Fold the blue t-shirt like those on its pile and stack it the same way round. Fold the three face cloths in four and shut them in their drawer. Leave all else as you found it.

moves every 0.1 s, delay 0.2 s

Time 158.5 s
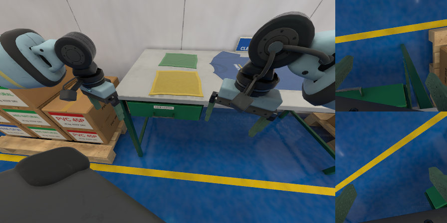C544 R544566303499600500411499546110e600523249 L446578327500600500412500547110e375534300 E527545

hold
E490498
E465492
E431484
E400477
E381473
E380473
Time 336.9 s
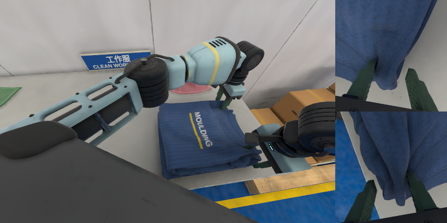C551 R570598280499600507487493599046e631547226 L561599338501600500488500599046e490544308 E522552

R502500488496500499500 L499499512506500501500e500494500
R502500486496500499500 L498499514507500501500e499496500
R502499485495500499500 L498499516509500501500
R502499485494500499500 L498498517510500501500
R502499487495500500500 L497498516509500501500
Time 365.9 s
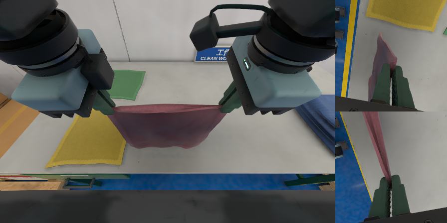C551 R531547290499598521499479598005e607511282 L470548290500598520499480598005e394509282 E500552

R500509501498501499500 L499509503497501501500
R500514506497501500500 L500513507497500500500
R500519512 L500519512498500500500e498510503
R501523516498500500500e501514504 L500523516498500500500
R500524517498500500500e500513504 L500523518498500500500
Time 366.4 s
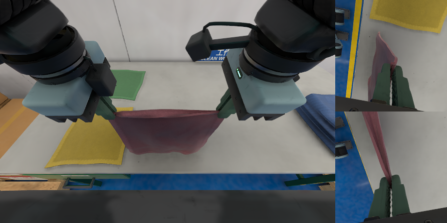C551 R530551290500599516500484599005e607513283 L470552290500599516500484599005e394512283 E500552

R500522517498500500500 L500521518498500500500
R500519517498500500500 L499520518498500500500
R501518518498500500500 L500518519498500500500
R501517519498500499500 L500517520498500501500
R501517520497500499500 L500516520498500501500
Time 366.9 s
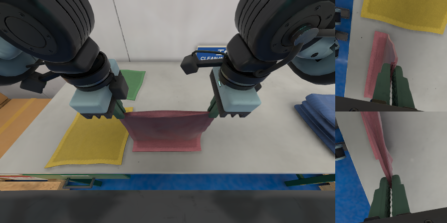C551 R530563298500599513501487599005e607520286 L470564298500599513500487599005e393519285 E500552

R500517520 L500517520498500500500
R500516521498500500500 L500516521498500500500
R500516521498500500500 L500516521498500500500
R500516521498500500500 L500516521498500500500
R500517520498500500500 L500516521498500500500
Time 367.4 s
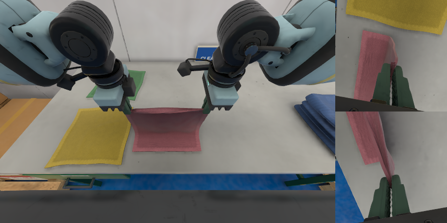C551 R530572309500600509500491600005e606527288 L470573309500600509500491600005e395525288 E500552

R500516520498500500500 L500516521497500500500e507506505
R500517519498500500500 L500517520
R500517520498500500500 L500517520498500500500
R501517520497500500500e494507504 L500517520498500500500
R501515519e493505504 L500516520498500500500
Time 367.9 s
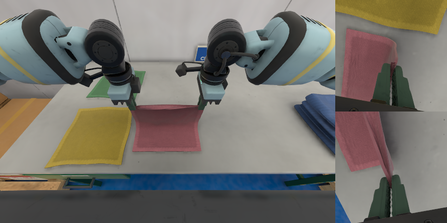C551 R530580319500600505501495600005e603532290 L470581319500600505500495600005e397530290 E500552

R500514517498500500500 L499514518498500500500e507514505
R500513516498500500500 L500512516498500500500e508512505
R500511513 L500511513
R500507509 L500507510499500501500
R501504504499500500500 L499505505
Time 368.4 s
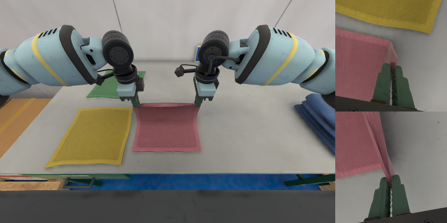C551 R531589330500600500501500600005e599537293 L470590330501600501500499600005e402537293 E500552

hold
R500500500
hold
hold
hold
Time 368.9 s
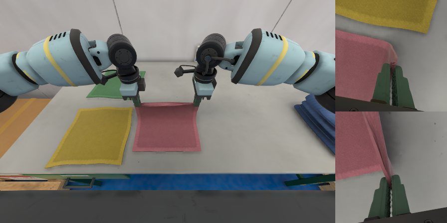C551 R530591331500600500501500600005e599537293 L470592332500600500500500600005e402537294 E500552

R500500496501500500500 L500499496500500500500
R500500492 L500500492501500500500
R500500488502500500500 L500500487502500500500
R499500485502500500500 L499500484502500500500
R499499482503500500500 L499500483502500500500
R500499481503500500500 L499500482503500500500
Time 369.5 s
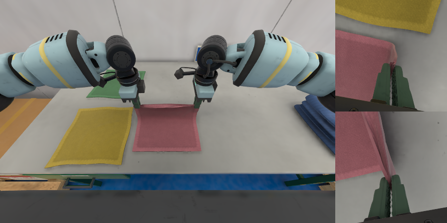C551 R530591328500600502500498600005e600537292 L470592328500600502500498600005e401537293 E500552

R500500481503500500500 L499500481503500500500
R500502481503500499500 L500501481503500500500
R500504482503500499500 L500504482503500500500
R500507483503500500500 L499508482503500501500
R500510483504500500500 L500510483504500501500e494500497
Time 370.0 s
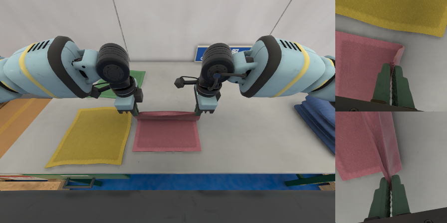C551 R530591319500600508500492600005e604537290 L469592319500600508500492600005e396537290 E500552

R500512483504500500500 L500512484504500500500
R500513484504500500500 L500513484504500500500
R500514485504500500500 L499515485504500500500
R501514487504500500500e504504498 L500514487504500500500
R500514487504500500500e503505499 L500514487504500500500
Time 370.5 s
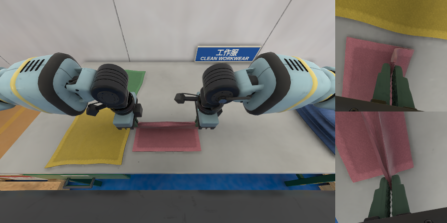C551 R530596309500599515500485599005e607540289 L469597310500599515500485599005e393539289 E500552

R500514488504500500500e500505500 L500514488504500500500
R500515488504500500500 L500516488503500500500
R500515490504500500500 L500515490503500500500
R500514492503500500500 L500514492503500500500
R500511494502500500500 L500512493503500500500
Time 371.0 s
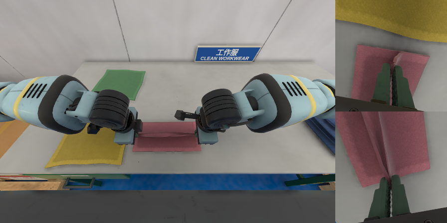C551 R530605302500597522500478597005e607544288 L469606302500598522500478598005e393545288 E500552

R500509495502500500500 L500509496
L500504498
L499501499
L499500500501500500500
hold
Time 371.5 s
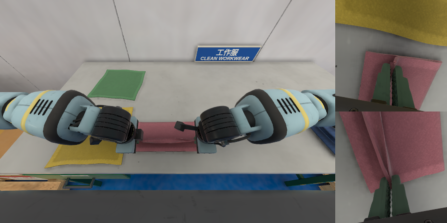C551 R530610299500597525500475597005e607547288 L470611299500597525500475597005e393547288 E500552

L500500500
R501500500500500500510 L500500500500500500510
R501500498499500500506 L500500498499501501505
R500500496498500500516 L500500496498500501512
R500501495498500500500 L500500495498500500500
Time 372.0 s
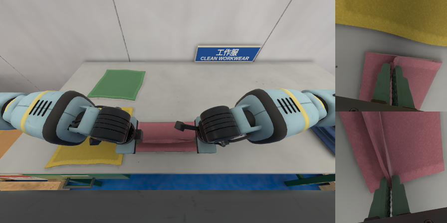C551 R530610299500597525500475597005e607546288 L469611299501597525500475597009e393548288 E500552

R500501495498500500520 L500500495497500500517
R500500495497500500500 L500500495497500500500
R500500495497500500510 L500500495497500500511
R500500495497500500500 L500501495497500500500
R500500495497500500500 L500500496497500500500
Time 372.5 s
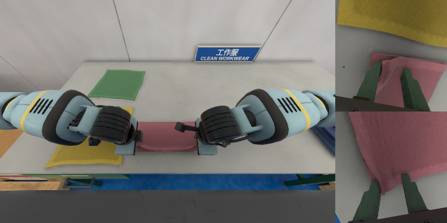C551 R530610297500598521500479598031e607547288 L469611297500598521500479598031e393548288 E500552

R500500497 L500500497
hold
hold
hold
R500493499498500500500 L500492499499499500500
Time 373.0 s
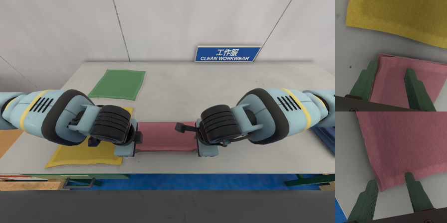C551 R530610295500598518500482598042e607547288 L469611295500599517500483599042e393548288 E500552

R500485498497500500500 L500484498497497499500e499488500
R501478497496500500500 L500477497496496499500
R502475496495500499500 L500475496495494499500
R502478498496500499500 L500482497495491499500
R502484499497500500500 L500491499495489499500
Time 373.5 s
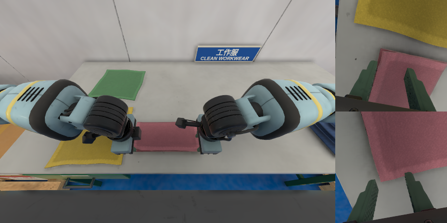C551 R530603294500599513500487599042e608544288 L469603294500599513495487599042e392544288 E500552

R504488500 L500498499496487499500
R506490500 L500500499498486498500
R508491500 L500500500499485498500
R509491500 L500500501498485498500
R511491501e511491492 L500500501498485498500
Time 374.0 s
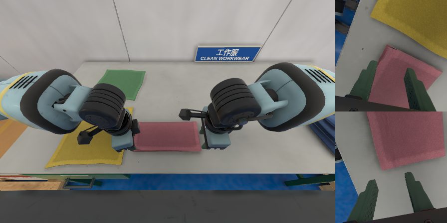C551 R532595293500600509500491600042e610539287 L469600293501600506472494596042e392542288 E500552

R512492501 L500500502498485498500
R514492501 L500500502498485498500
R516493500 L500501502498485498500
R517493501 L500500502498485498500
R518494501 L500500502498485498500
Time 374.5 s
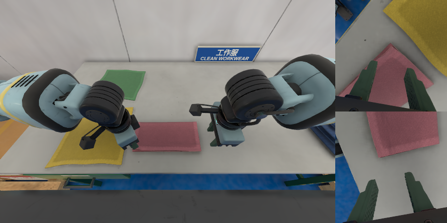C551 R539590294500600509500491600042e616536282 L469600294503600503446499584042e391544287 E500552

R520494502 L500500503498485499500e500498500
R522495502 L500500504498485499500
R524495502 L500500505499485498500
R525495502 L500500505499485498500
R526496503 L500501505498485498500
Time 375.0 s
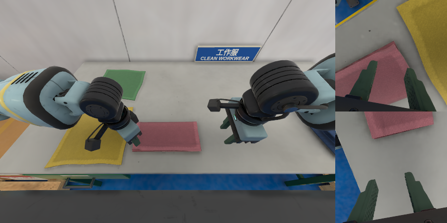C551 R550587294500600509500491600042e625535274 L469600296506600501425504566042e390544286 E500552

R528496503 L500501505498485498500
R529497503 L500500506498485498500
R530497504e515499474 L500500507498485498500
R532498505e514499473 L500500508498485498500
R533498505 L500501508498485498500
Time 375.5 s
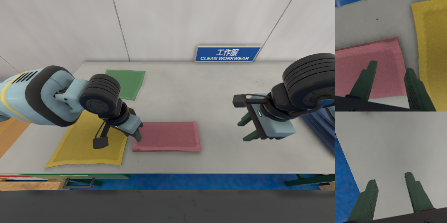C551 R565585296500600509500491600042e635536261 L469600299509600500409508541042e388545285 E500552

R535499505 L500501508498485498500
R536498505 L499500509499485498500
R534499505 L499500509499486499500
R532500505 L499501509499488499500
R526500505 L500501507499490499500
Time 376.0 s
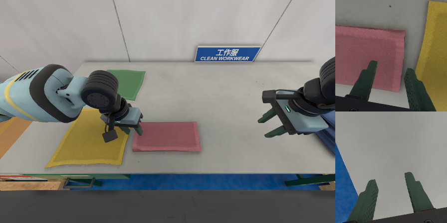C551 R584584299500600509500491600042e642538245 L469601303513599500402513514042e387546284 E500552

R520500504 L500500505499492499500e499498500
R511500502 L500500503e499497500
hold
hold
R499500500499500500500
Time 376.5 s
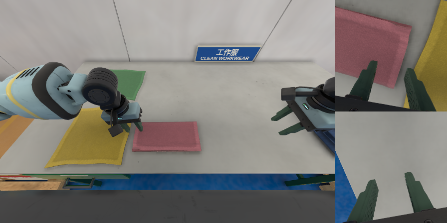C551 R595584301500600509500491600042e645539237 L469601306514599500401514500042e387546284 E500552

hold
hold
L501503500
L501506501
L501510501
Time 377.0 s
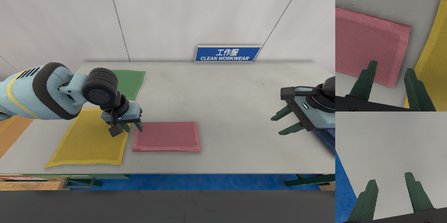C551 R594584301500600508500492600042e645539237 L469601306514599500401514500042e387546284 E500552

L501512501
L501514500
L501515501
L501516500
L501516500
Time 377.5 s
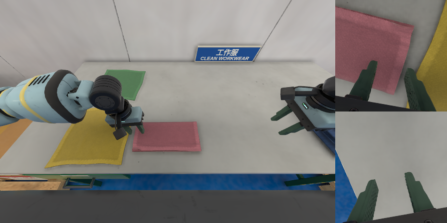C551 R594584301500600509500491600042e645539237 L469607307514599500401514500042e388549285 E500552

L500514500
L500513500
L500510500
L500507500
L500504500
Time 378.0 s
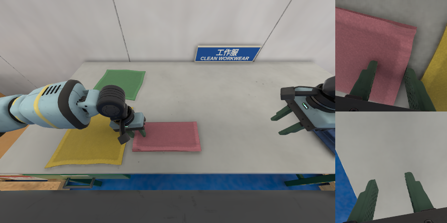C551 R594584301500600509500491600042e645539237 L470615307514599500401514500042e388553284 E500552

hold
hold
L501502500500500499496
L502502500500500498491
L502502500500500498500
L502502500500500498497
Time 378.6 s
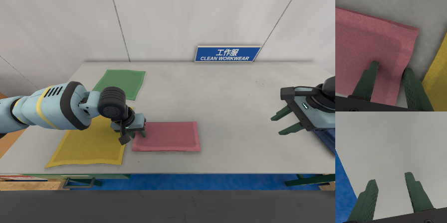C551 R594584301500600509500491600042e645539237 L470616307515599500401515500033e388554284 E500552

L503502500500500497500
L503502500500500497497
L504502500500500497500
L503502500500500497495
L504502500500500496500
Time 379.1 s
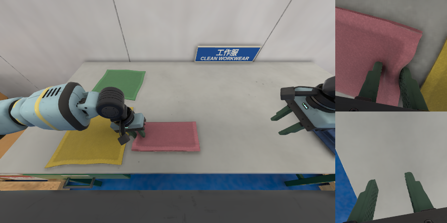C551 R594584301500600509500491600042e645539237 L471616307518598500402518500028e388555283 E500552

L503502500500500496497
L503502500500500496500e497499498
L503502500500500496496
L503502500500500495500
L503502501500500494495
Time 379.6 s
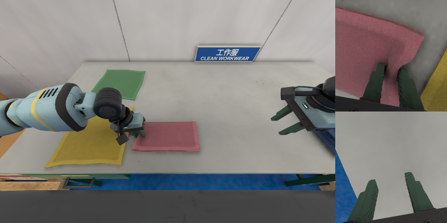C551 R594583301500600509500491600042e645538237 L472615307524597500403524500017e386555282 E500552

L503502501500500493500
L503502501500500493496
L503502500
L503502500500500498494
L504503500500500499494
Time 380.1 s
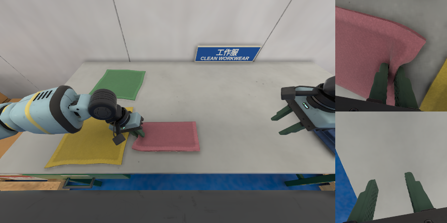C551 R594583301500600509500491600042e645538237 L472615307533594500406533500011e383556279 E500552

hold
hold
L502498500500500501500
L502493500500500502500
L503488500500500504500
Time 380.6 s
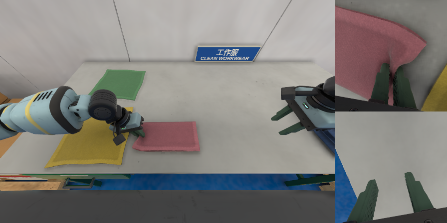C551 R594583301500600509500491600042e645538237 L473615307534594500406534500008e383556279 E500552

L503484501500500505500
L505482500500500506500
L506481500500500507500
L507482500500500507500
L508483500500500507500
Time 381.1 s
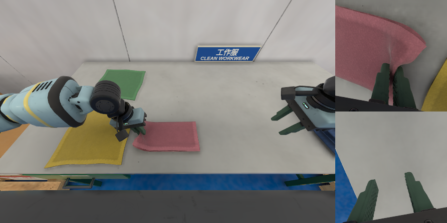C551 R594583301500600509500491600042e645538237 L475608307526597500403526500007e387553283 E500552

L510484500500500508500
L511485500500500509500
L513486500500500509500
L514486500500500509500e529482515
L515487500500500510500
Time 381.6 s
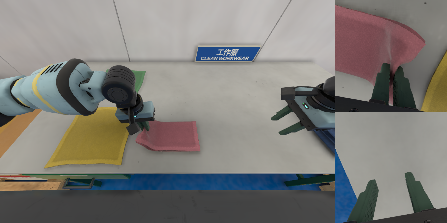C551 R594583301500600509500491600042e645538237 L481598307510600500400510500007e400545292 E500552

L516489500500500510500
L517492500500500509500
L518493500500500509500
R500500500 L518494500500500510500
L517496500500500511500
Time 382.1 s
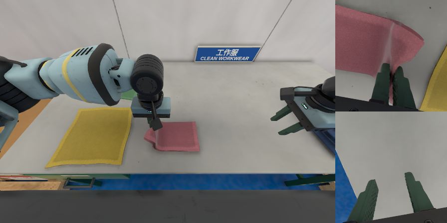C551 R594584301500600508500492600042e645539237 L489593307494600500400494500007e414539298 E500552

L518497500500500511500
L518498500500500510500e539487503
Re500499500 L517498500500500509500e535480500
L515498500500500508500e531484498
Re500498499 L513498500500501507500e527490498
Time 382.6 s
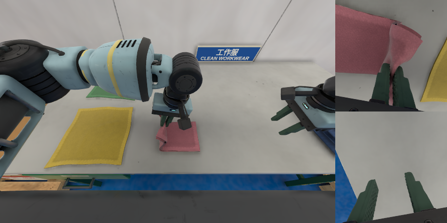C551 R594583300500600508500492600042e645538237 L499591307475597500403475500007e434533301 E500552

L510501500500501505500e522493498
L505500500500500503500
hold
L500500500
hold
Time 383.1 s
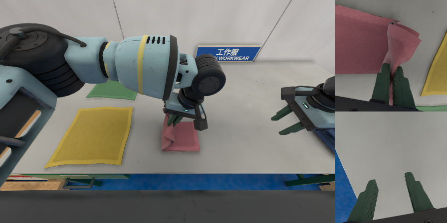C551 R594583301500600509500491600042e645538237 L504590307466594500406466500006e446527300 E500552

hold
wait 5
Le498508501
Le498520503
Le499526503
Le499527502
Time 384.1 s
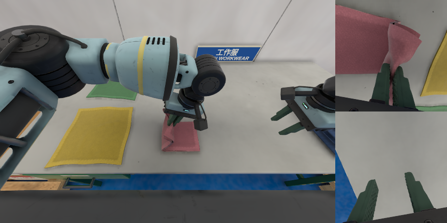C551 R594584301500600509500491600042e645538237 L504591307466594500406466500006e446529300 E500552

L501498501e501520500
L505502500e506512500
L510502500e510498499
L514503499e515490498
L518503500e519488497
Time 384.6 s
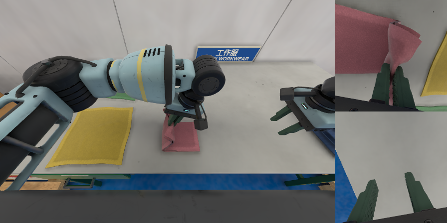C551 R595584301500600509500491600042e645538237 L505591307466594500406466500006e447540301 E500552

L519508500e520496497
L520509500e520501496
L520510500
L519512500
L517515500500500501500
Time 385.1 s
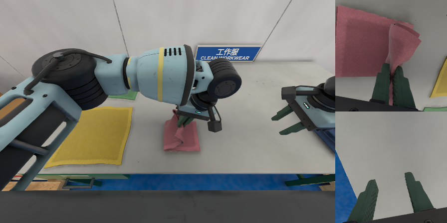C551 R594583300500600508500492600042e645538237 L514593307466594500406466500006e456537299 E500552

L516517500
L513519500500500501500
L510519500e512516495
L507517500e508518496
L503509500e503512498
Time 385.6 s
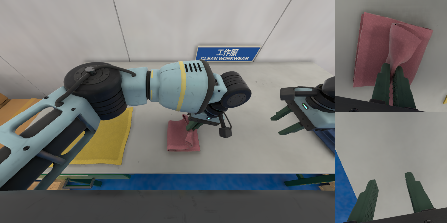C551 R594584301500600509500491600042e645538237 L523602307464593500407464500006e466542296 E500552

L501503500
L500500500
hold
hold
L501501500500500499503
L502502500500500497513
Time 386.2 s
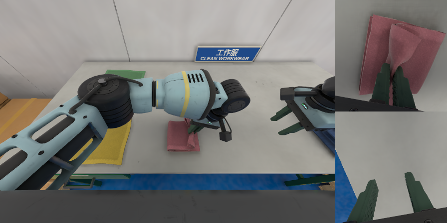C551 R594584301500600509500491600042e645538237 L525607307464593500407464500006e468548295 E500552

L502502500500500496500
L502502501501500496510
L502502501501500496500
L503502500500500497500
hold
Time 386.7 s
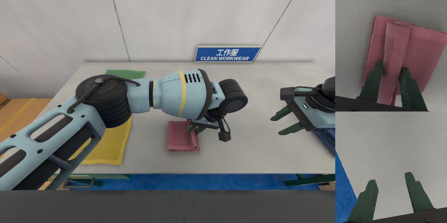C551 R594584301500600509500491600042e645538237 L526608307469595500405469500030e466548296 E500552

hold
hold
hold
hold
L500500500500500499500
L503502500500500497500
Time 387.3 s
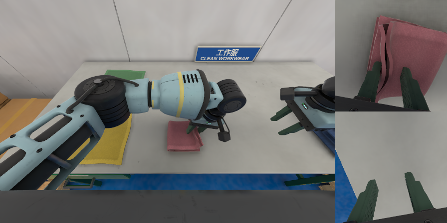C551 R594584301500600509500491600042e645538237 L527608307472596501404472500029e466549296 E500552

L507503500500500496500
L510504500500500494500
L513504500500500491500
L516504500500500490500
L518503500500500489500
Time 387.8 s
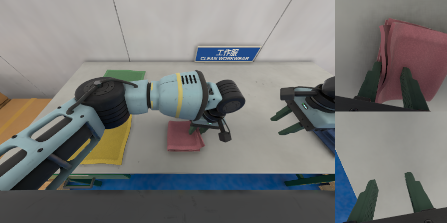C551 R594584301500600509500491600042e645538237 L531610307481598500402481500029e464551297 E500552

L520503500500500489500
L521502500500500490500
L521501500500500490500
L519500500500500490500e500502500
L514500500500500491500
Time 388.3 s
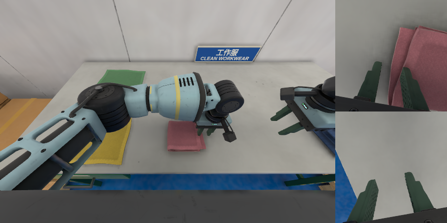C551 R594584301500600509500491600042e645538237 L540611307498600500400498500029e465554296 E500552

L510498500500500493500
L506495500500500496500
L503492500500500498500
L502487500500500498500
L501484500
